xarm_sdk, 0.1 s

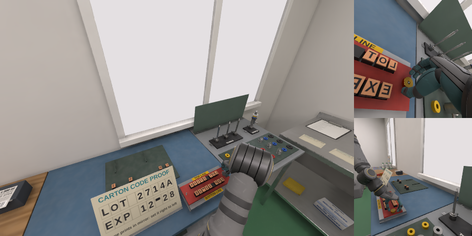R 344 -369 50, 0 0 -100, 91 -41 0, 35, tips 13 16 104, 18 63 105, 4 64 105. Base. Head -26 31. Camera 20 118 742, 77 -38 -52, -45 -90 0
arm.set_servo_cartesian([344.0, -368.5, 50.0, 180.0, -0.1, 65.8])
arm.set_gripper_position(366)
arm.move_thumb(12.7, 16.1, 104.4)
arm.move_index(17.8, 63.0, 104.9)
arm.move_middle(3.8, 63.9, 104.8)
base.move(0.0, 0.0, 0.0)
head.move(-26.4, 31.3)

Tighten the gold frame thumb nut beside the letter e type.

arm.set_servo_cartesian([343.4, -368.3, 46.9, 179.9, -0.1, 92.4])
arm.set_gripper_position(336)
arm.move_thumb(12.7, 21.1, 103.9)
arm.move_index(17.8, 61.5, 105.4)
arm.move_middle(3.3, 63.3, 104.8)
base.move(0.0, 0.1, 0.0)
